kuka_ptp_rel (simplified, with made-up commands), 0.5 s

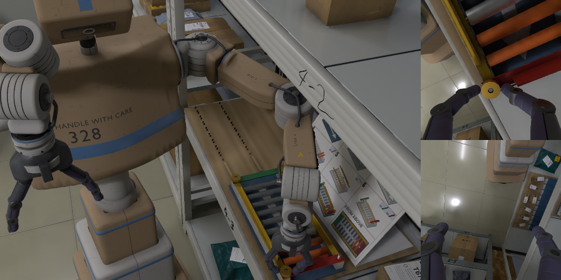R joints 150 10 -121 84 -84 59 60, 368 -180 453, 0 0 -100, 0 100 0, 126, tips 0 -74 146, 0 74 147. L joints 85 26 -106 66 -71 3 8, 463 292 66, 0 0 -100, 53 85 0, 31, tips 0 24 146, 0 -23 147. Torso joints 551. Base. Camera 958 -198 1046, -68 37 -64, 48 88 0

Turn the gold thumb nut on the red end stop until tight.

L: PTP_REL {A1 0.46, A2 -0.17, A3 -0.98, A4 -0.16, A5 0.51, A6 0.81, A7 -4.74}
L: GRIP(10.9)
L: SET_thumb({thumb_x 0.0, thumb_y -6.6, thumb_z -0.4})
L: SET_index({index_x 0.0, index_y 6.6, index_z -0.7})
